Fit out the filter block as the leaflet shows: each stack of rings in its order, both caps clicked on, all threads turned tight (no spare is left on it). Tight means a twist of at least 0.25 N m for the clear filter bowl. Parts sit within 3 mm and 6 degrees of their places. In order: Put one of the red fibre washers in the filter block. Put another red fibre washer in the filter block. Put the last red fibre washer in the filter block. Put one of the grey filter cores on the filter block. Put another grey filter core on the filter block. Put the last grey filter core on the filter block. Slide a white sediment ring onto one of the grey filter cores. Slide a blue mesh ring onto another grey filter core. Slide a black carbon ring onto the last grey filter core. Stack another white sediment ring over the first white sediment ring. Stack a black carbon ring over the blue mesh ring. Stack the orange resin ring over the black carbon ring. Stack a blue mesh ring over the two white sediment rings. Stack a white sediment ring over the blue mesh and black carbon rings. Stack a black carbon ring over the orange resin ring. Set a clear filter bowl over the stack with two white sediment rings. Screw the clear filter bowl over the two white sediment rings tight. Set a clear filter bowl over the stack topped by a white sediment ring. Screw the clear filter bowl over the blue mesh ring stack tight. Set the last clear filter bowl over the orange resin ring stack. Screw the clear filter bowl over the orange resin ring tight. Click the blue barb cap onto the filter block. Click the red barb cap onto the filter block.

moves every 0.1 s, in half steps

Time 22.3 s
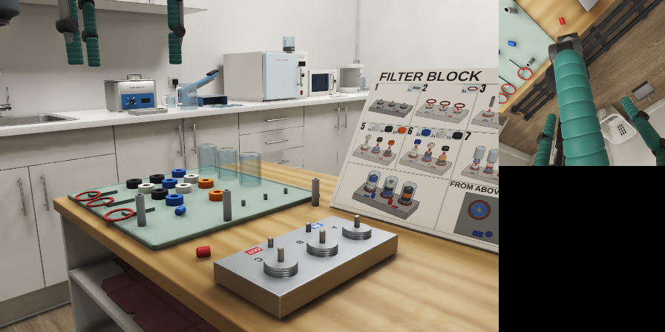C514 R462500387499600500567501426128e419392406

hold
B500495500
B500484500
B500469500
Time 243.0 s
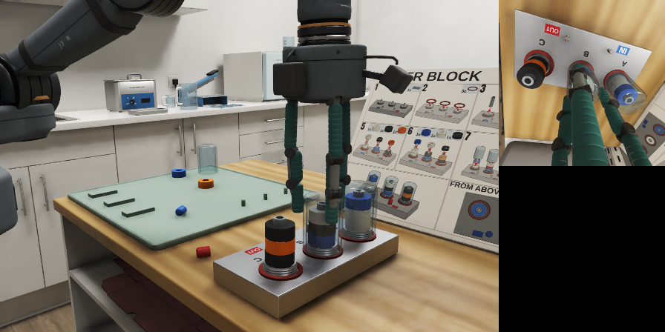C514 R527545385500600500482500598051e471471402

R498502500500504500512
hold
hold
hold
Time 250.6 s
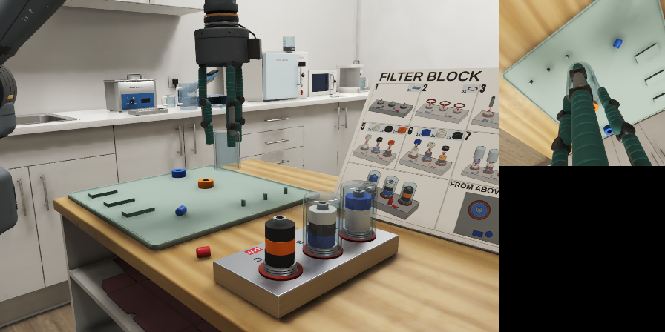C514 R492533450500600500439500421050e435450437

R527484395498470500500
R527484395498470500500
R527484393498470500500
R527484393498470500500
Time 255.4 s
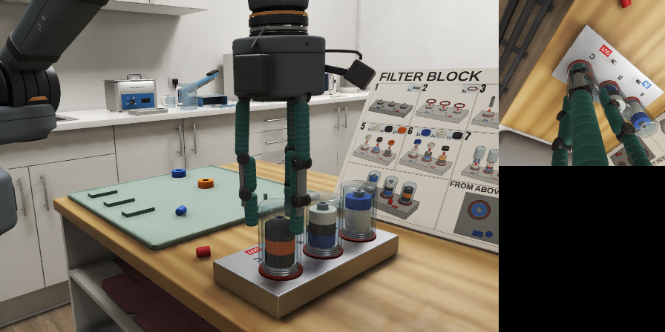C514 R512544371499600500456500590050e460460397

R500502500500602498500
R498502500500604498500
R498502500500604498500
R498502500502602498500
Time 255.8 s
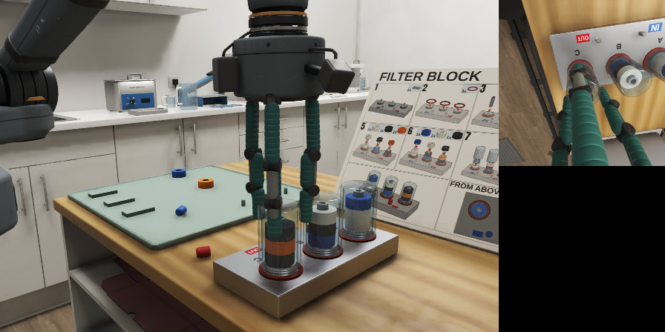C514 R512544371500600500532500595050e460461397

R498502500502578498500
R498502500500538500500
R498502500500510500500
hold
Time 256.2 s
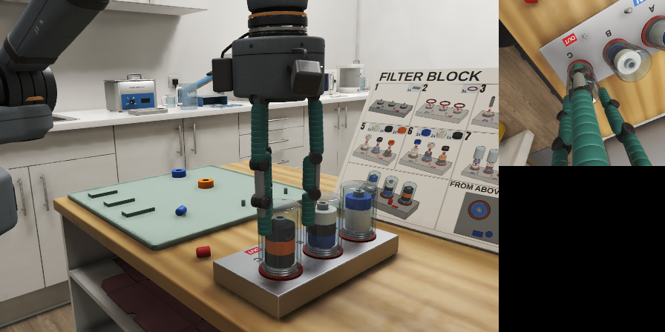C514 R512544371500600500555500583050e460462397

hold
R500500500
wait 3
R500502500500496500512
R498502500500486500500
R498502500500450500500
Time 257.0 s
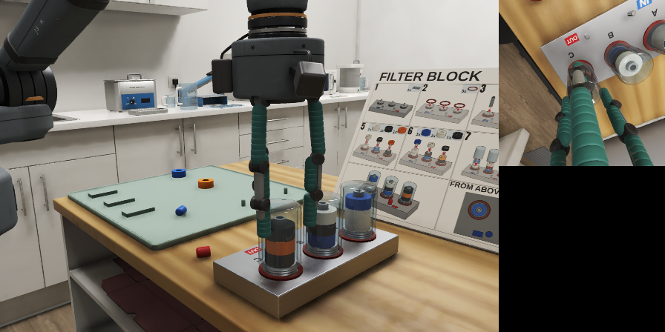C514 R512544371500600500547500588060e460462397

R500500500500414500500
R502500500500398500500
R500500500500394500500
R500500500498394500500
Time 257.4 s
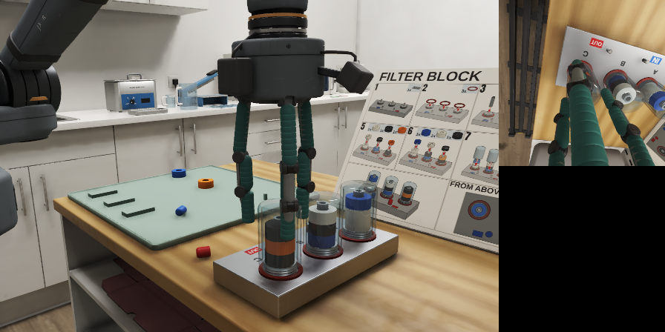C514 R512544371500600500472500596063e460460397

R500500498498394500500
R500500500500394500500
R502500500500394500500e500496500
R500500500500394500500
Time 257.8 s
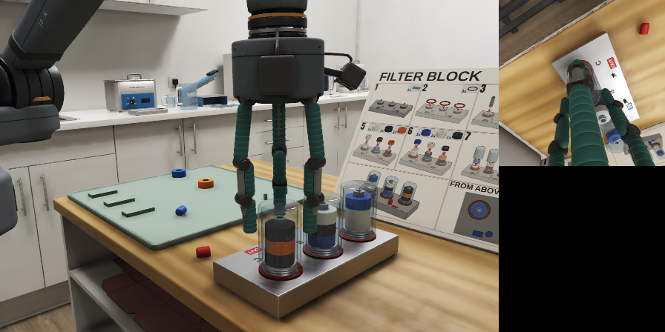C514 R512544371500600500411500546063e460458397

R500500502500394500500
R500500500500396500500
R500500498500396500500
R500500500500394500500
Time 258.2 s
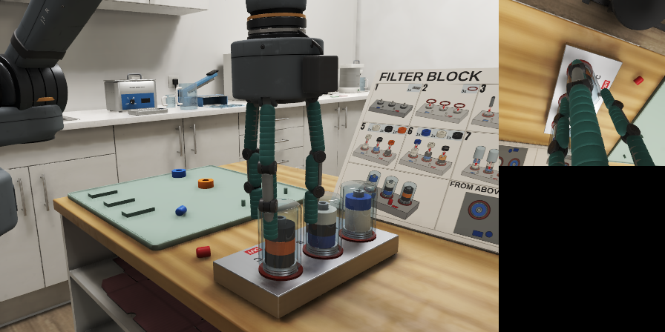C514 R512544371500600500405500469063e461456397

R500500500498394500500e502496500
R500500500498394500500
R500500500500394502500
R500500500500396502500
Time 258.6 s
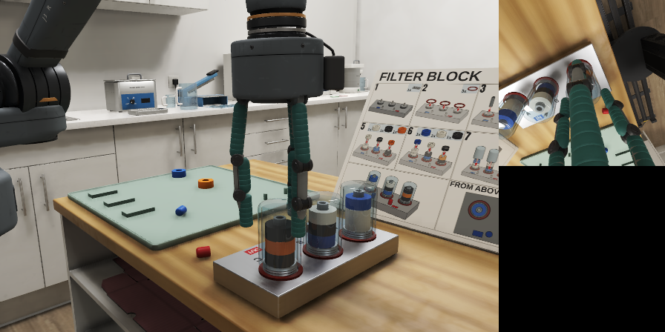C514 R512544371500600500457500410063e461455396

R500500500500396500500
R500500500500394500500
R500498500498394500500e502498500
R500500500498394500500
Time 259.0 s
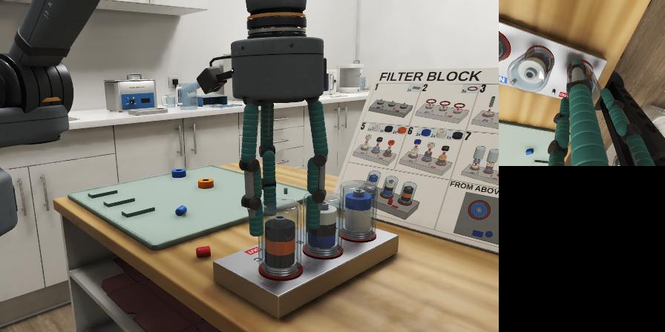C514 R512544371500600500535500407063e461453396

R500500500500394500500
R500500500500394502500
R500500498498396502500
R500500500498396500500
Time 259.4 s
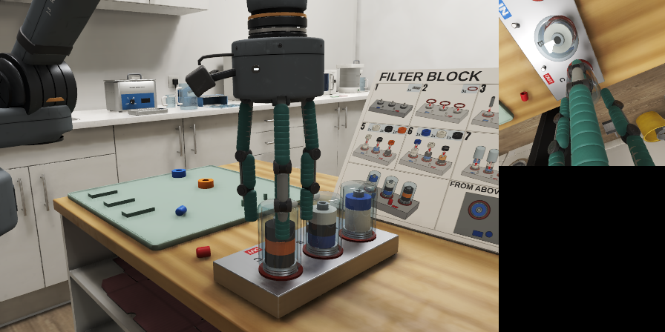C514 R512544371500600500592500460063e462452396

R500500500500394500500
R500500500500394500500e502500498
R500500500500402500482
R500500502500440500500
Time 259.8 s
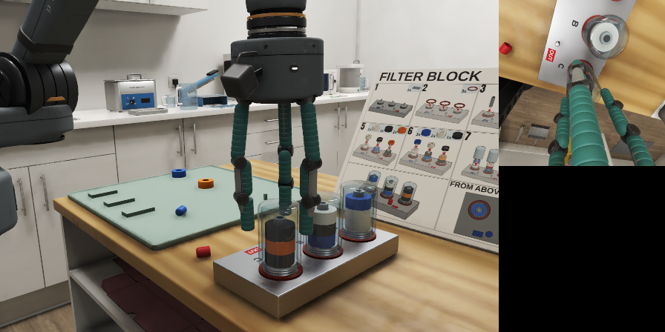C514 R512544372500600500594499535057e462451395

R500500500500490500500
R500500498500546500500
R500500500500588500500
R500500500500606500500
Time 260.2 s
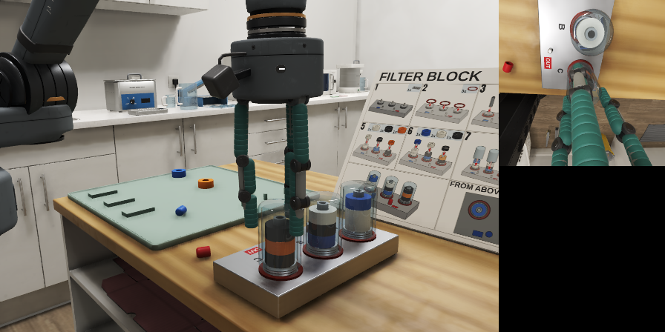C514 R512544371500600500600500492051e462451395

R500500500500608500493
R500500500500606500504
R500500500502606500500
R500500500502608500500e496512502
